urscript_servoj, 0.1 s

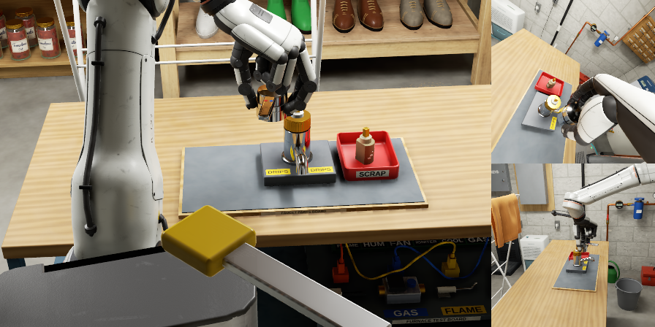R joints 19 24 88 -65 92 80, 564 -312 182, -2 1 -100, -43 -90 0, 46, tips 21 31 176, 34 99 178, 8 98 178, -14 60 80, -31 59 72. Torso joints 503. Camera -642 7 858, 82 -18 -54, -24 -97 -3
servoj([0.3267, 0.4187, 1.5322, -1.1355, 1.6138, 1.4019])
rq_move(168)
set_thumb([0.021, 0.031, 0.176])
set_index([0.034, 0.099, 0.178])
set_middle([0.008, 0.098, 0.178])
set_ring([-0.014, 0.060, 0.080])
set_little([-0.031, 0.059, 0.072])
set_torso([0.503])

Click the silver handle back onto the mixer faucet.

servoj([0.3744, 0.4178, 1.4725, -1.1241, 1.5168, 1.2510])
rq_move(195)
set_thumb([0.026, 0.073, 0.163])
set_index([0.032, 0.077, 0.172])
set_middle([0.008, 0.077, 0.170])
set_ring([-0.015, 0.062, 0.079])
